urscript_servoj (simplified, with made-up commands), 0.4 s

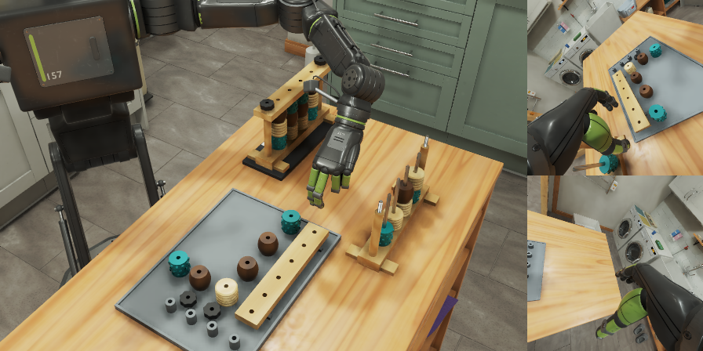R joints 91 33 -55 87 -121 100 -138, 580 -179 341, 0 0 -100, 100 0 0, 96, tips 15 -12 123, 21 106 124, 4 106 125, -13 107 122, -28 104 102. L joints 100 66 -107 69 128 -61 -58, 539 421 150, 1 0 -100, -63 77 -1, 66, tips 15 -6 124, 24 -87 125, 7 -88 126, -10 -40 66, -21 -39 59. Torso joints 455. Base. Camera 1302 27 938, -71 24 -66, 34 94 -2
right: servoj([1.5852, 0.5719, -0.9595, 1.5179, -2.1111, 1.7473, -2.4084])
right: rq_move(0)
right: set_thumb([0.015, -0.012, 0.123])
right: set_index([0.021, 0.106, 0.124])
right: set_middle([0.004, 0.106, 0.125])
right: set_ring([-0.013, 0.107, 0.122])
right: set_little([-0.028, 0.104, 0.102])
left: servoj([1.7457, 1.1471, -1.8643, 1.1981, 2.2306, -1.0667, -1.0192])
left: rq_move(79)
left: set_thumb([0.015, -0.006, 0.124])
left: set_index([0.024, -0.087, 0.125])
left: set_middle([0.007, -0.088, 0.126])
left: set_ring([-0.010, -0.040, 0.066])
left: set_little([-0.021, -0.039, 0.059])
set_torso([0.455])
set_base([0.000, 0.000, 0.0000])

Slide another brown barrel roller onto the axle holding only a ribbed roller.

right: servoj([1.5890, 0.5698, -0.9589, 1.5150, -2.1100, 1.7498, -2.4094])
left: servoj([1.6802, 1.0408, -1.8649, 1.1749, 2.3258, -1.1367, -1.2639])
left: rq_move(78)
left: set_index([0.023, -0.087, 0.125])
left: set_middle([0.007, -0.087, 0.126])
set_torso([0.453])
